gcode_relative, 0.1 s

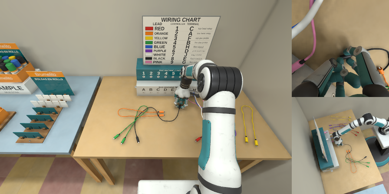R 656 -52 853, -11 3 -99, -6 100 3, 22, tips 0 24 107, 24 -7 146, 15 20 146, 4 -7 126, 22 9 80. Base. Head 0 45. Camera 24 187 1557, 71 0 -71, 0 -100 0

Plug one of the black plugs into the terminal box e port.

G91 G1 X0.0 Y0.0 Z0.0 A0.0 B0.0 C0.0 S30.5
